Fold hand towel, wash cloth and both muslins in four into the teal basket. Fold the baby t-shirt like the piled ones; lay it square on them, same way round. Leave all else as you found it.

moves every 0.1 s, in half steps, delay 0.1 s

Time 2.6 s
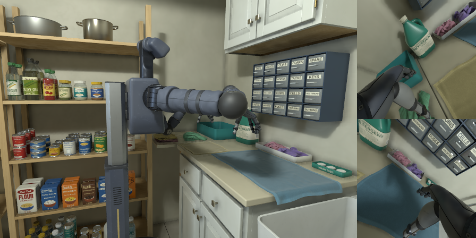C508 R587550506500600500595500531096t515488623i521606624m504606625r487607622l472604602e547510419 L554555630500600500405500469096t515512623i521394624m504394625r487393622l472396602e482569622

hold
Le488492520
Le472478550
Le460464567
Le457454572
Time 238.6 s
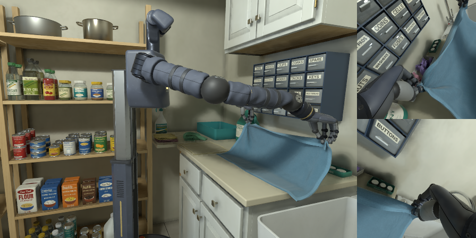C508 R648546448533594503594467507000t513538625i521552626m503552626r487547622l473549610e533499423 L611546563512599496405512529000t520455623i519440627m504451624r487453622l473451609e541474636

R525514509501502494500 L528512513500510498500e505494493
R523512507 L526510511500510498500
R514506502500500496500 L517506508
hold
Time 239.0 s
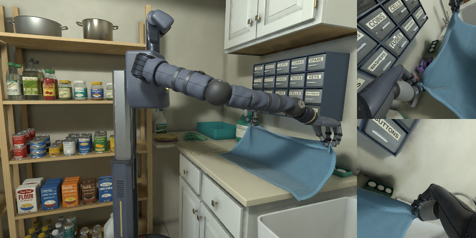C508 R654549450536593503593463506000t513538625i521552626m503552626r487547622l473549610e537501429 L617549565512599495408513536000t521455623i519440627m504451624r487453622l473451609e542474635

hold
hold
hold
R498510498500500502500 L494508501502500500500
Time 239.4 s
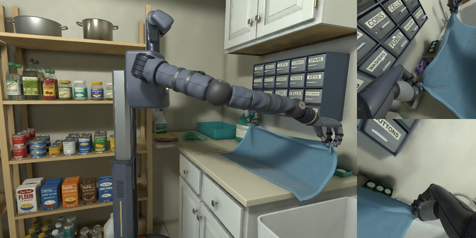C508 R654549450538593502592462507000t513538625i521552626m503552626r487547622l473549610e537501430 L618549565513599494408514537000t521455623i519440627m504451624r487453622l473451609e542474635

R494518497500500504500 L490518497
R490522497499498506500 L485522496502500502500
R487522496499498506500 L481522496
R487522494500498504500 L479522495502500502500
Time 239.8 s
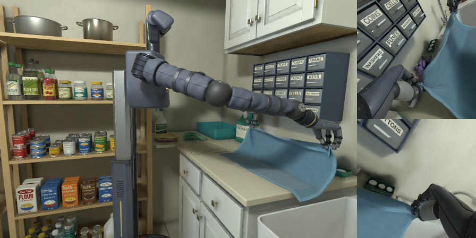C508 R653553450535594503593465507000t513538625i521552626m503552626r487547622l473549610e537502430 L616553564512599496408513537000t521455623i519440627m504451624r487453622l473451609e542476635

R485522494500498504500 L479522495
R485522494499496506500 L477520493500500502500
R483520494499496506500 L475520495500500502500
R481518494499496506500 L473518493500502500500
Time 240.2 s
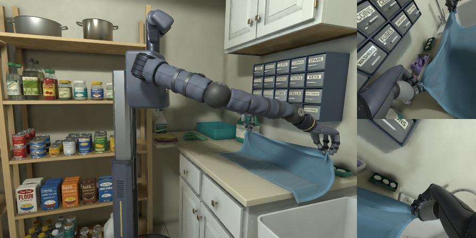C508 R650558449531595503594468509000t513538625i521552626m503552626r487547622l473549610e535503429 L611557563511599496408512537000t521455623i519440627m504451624r487453622l473451609e542479635

R479518493499496506500 L469516492
R477516491500494504500 L467516490500502500500
R475516491500494504500 L465516490500502498500
R473516491499494506500 L462514489500502498500
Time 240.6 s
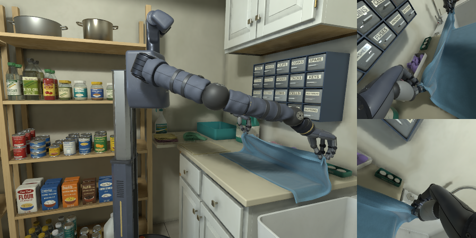C508 R646562447527596503595472512000t513538625i521552626m503552626r487547622l473549610e533504426 L605561561511599496408512538000t521455623i519440627m504451624r487453622l473451609e541482636

R471516492499494506500e485496480 L463514491500502498500e493510505
R471516492499494506500 L465514490
R472516489499494506500 L462516489500502500500
R473518491501494506500 L462516489500502498500
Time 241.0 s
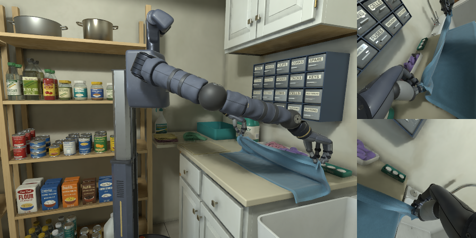C508 R640565445523597504596477516000t513538625i521552626m503552626r487547622l473549610e530504422 L597564559513599495409513539000t521455623i519440627m504451624r487453622l473451609e539485638

R473518491500496504500 L463518491500502498500
R471518492499496504500 L460520489500504498500
R468516490499496504500 L460518489
R467514490499496504500 L458518489500502500500
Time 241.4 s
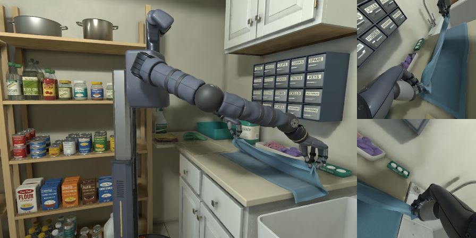C508 R634570444520598504596480520000t513538625i521552626m503552626r487547622l473549610e526505418 L589568556514599495410515541000t521455623i519440627m504451624r487453622l473451609e537490638

R467516490500496504500 L456520487498502500500
R468518490500496504500 L458520487498504498500e494518501
R470516490498496502500 L462520489e496518499
R475516493498496502500 L467522490500502498500e498518496
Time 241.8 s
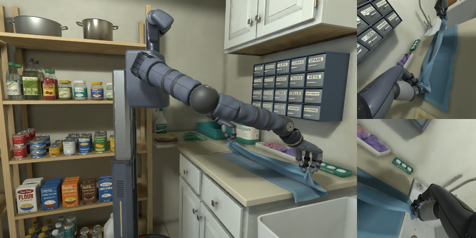C508 R627573441517599504596483522000t513538625i521552626m503552626r487547622l473549610e522506414 L580572553515599494411516543000t521455623i519440627m504451624r487453622l473451609e536494639

R477518493500496504500 L471522494500502498500
R483520496500496504500 L479522495500504500500
R490520497498496502500 L483524496500504500500
R496522499499498504500 L492526499
